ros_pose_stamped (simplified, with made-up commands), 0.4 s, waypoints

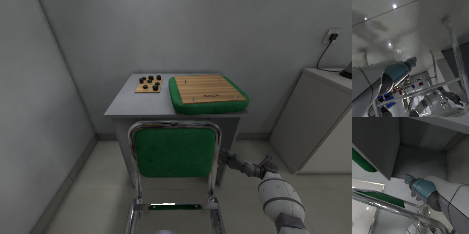R 727 -232 528, -55 78 30, 75 62 -23, 0, tips 83 118 98, 33 100 130, 7 105 137. L 503 260 245, 22 -78 58, 10 61 78, 0, tips 83 -118 98, 33 -101 130, 6 -105 137. Base. Head 0 35. Camera 298 0 1139, 81 0 -58, 0 -100 0
right_pose: {position: {x: 0.7270, y: -0.2320, z: 0.5283}, orientation: {x: -0.333, y: -0.488, z: -0.278, w: 0.758}}
right_gripper: {position: 0.0000}
right_thumb: {thumb_x: 0.0829, thumb_y: 0.1176, thumb_z: 0.0983}
right_index: {index_x: 0.0333, index_y: 0.1003, index_z: 0.1295}
right_middle: {middle_x: 0.0071, middle_y: 0.1049, middle_z: 0.1370}
left_pose: {position: {x: 0.5030, y: 0.2604, z: 0.2449}, orientation: {x: 0.441, y: 0.123, z: 0.003, w: 0.889}}
left_gripper: {position: 0.0000}
left_thumb: {thumb_x: 0.0829, thumb_y: -0.1182, thumb_z: 0.0979}
left_index: {index_x: 0.0330, index_y: -0.1006, index_z: 0.1301}
left_middle: {middle_x: 0.0065, middle_y: -0.1048, middle_z: 0.1373}
base: {forward: 0.0000, left: 0.0000, turn_left: 0.000}
head: {pan: 0.001, tilt: 0.619}

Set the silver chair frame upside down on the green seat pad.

right_pose: {position: {x: 0.7027, y: -0.1790, z: 0.5005}, orientation: {x: -0.326, y: -0.491, z: -0.269, w: 0.762}}
right_thumb: {thumb_x: 0.0835, thumb_y: 0.1180, thumb_z: 0.0981}
right_index: {index_x: 0.0333, index_y: 0.1001, index_z: 0.1295}
right_middle: {middle_x: 0.0071, middle_y: 0.1048, middle_z: 0.1370}
left_pose: {position: {x: 0.5153, y: 0.2091, z: 0.2636}, orientation: {x: 0.438, y: 0.124, z: 0.002, w: 0.891}}
left_index: {index_x: 0.0333, index_y: -0.1007, index_z: 0.1302}
left_middle: {middle_x: 0.0064, middle_y: -0.1046, middle_z: 0.1373}
base: {forward: -0.0001, left: 0.0000, turn_left: 0.000}
